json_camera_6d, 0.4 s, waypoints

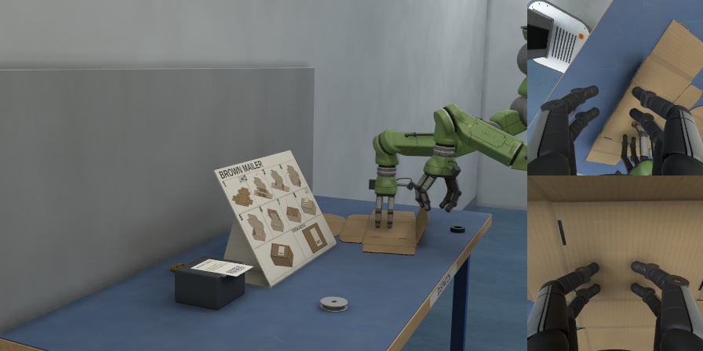R 385 147 2080, -2 99 17, -21 16 -97, 45, tips 18 -30 146, 18 31 146, -18 32 146, -18 -31 146. L 500 87 1899, -10 97 22, -97 -5 -23, 47, tips 18 31 146, 18 -32 146, -18 -32 146, -18 31 146. Base. Camera 1350, 0 -99 -17
{"right": {"position": [0.385, 0.147, 2.080], "rotation": [0.979, 0.051, -0.200, -0.205, 0.161, -0.965], "gripper": 0.045, "thumb": [0.018, -0.030, 0.146], "index": [0.018, 0.031, 0.146], "middle": [-0.018, 0.032, 0.146], "ring": [-0.018, -0.031, 0.146]}, "left": {"position": [0.500, 0.087, 1.899], "rotation": [0.208, 0.240, -0.948, -0.973, -0.045, -0.225], "gripper": 0.047, "thumb": [0.018, 0.031, 0.146], "index": [0.018, -0.032, 0.146], "middle": [-0.018, -0.032, 0.146], "ring": [-0.018, 0.031, 0.146]}, "base": [0.000, 0.000, 0.000]}

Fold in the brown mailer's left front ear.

{"right": {"position": [0.388, 0.163, 2.083], "rotation": [0.978, 0.036, -0.204, -0.207, 0.163, -0.965], "gripper": 0.049, "thumb": [0.018, -0.031, 0.146], "index": [0.018, 0.034, 0.148], "middle": [-0.018, 0.034, 0.148], "ring": [-0.018, -0.031, 0.148]}, "left": {"position": [0.500, 0.090, 1.884], "rotation": [0.566, 0.203, -0.799, -0.822, 0.210, -0.529], "gripper": 0.047, "thumb": [0.018, 0.031, 0.146], "index": [0.018, -0.031, 0.146], "middle": [-0.018, -0.031, 0.146], "ring": [-0.018, 0.031, 0.146]}, "base": [0.000, 0.000, 0.000]}
